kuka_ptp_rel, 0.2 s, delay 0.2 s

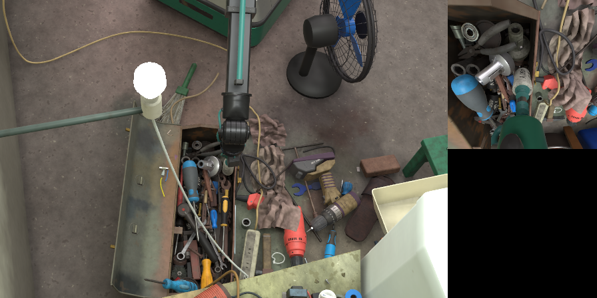R joints -30 62 236 195 0 -62 -12, 744 409 148, 0 0 -100, -67 74 0, 0. Torso joints 267. Camera 1476 691 1757, -42 -18 -89, -52 85 7

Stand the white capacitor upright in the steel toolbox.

PTP_REL {A1 0.00, A2 -0.31, A3 1.3, A4 1.4, A5 0.00, A6 0.31, A7 0.00}
